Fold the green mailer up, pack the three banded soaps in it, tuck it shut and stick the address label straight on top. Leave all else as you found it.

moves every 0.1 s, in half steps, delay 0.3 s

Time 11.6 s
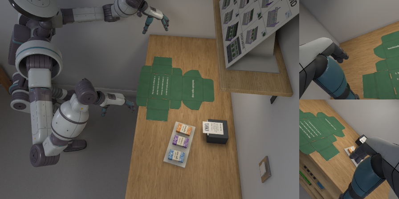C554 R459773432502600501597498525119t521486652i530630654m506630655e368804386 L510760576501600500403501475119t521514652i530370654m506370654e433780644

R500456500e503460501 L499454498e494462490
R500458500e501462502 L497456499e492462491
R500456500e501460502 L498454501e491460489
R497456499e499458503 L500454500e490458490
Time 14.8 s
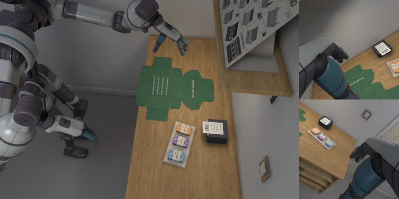C554 R426738374501600500599499489119t521486652i530630654m506630655e325767365 L525726491499600500401499511119t521514652i530370654m506370654e460746574

B506491473
R500496507 B503496488
hold
hold
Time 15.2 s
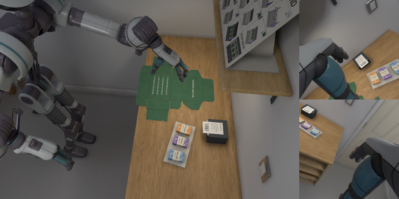C554 R405739352501600500596499474119t521486652i530630654m506630655e304768360 L521727452499600500404499527119t521514652i530370654m506370654e471746544

hold
hold
hold
hold
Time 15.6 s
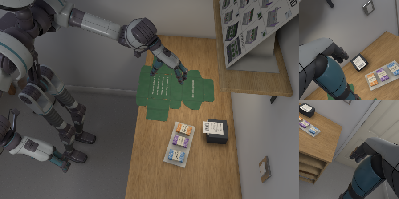C554 R402738351501600500596499472119t521486652i530630654m506630655e301767360 L520726448499600500404500529119t521514652i530370654m506370654e472746541

hold
hold
L501500502
L501502502
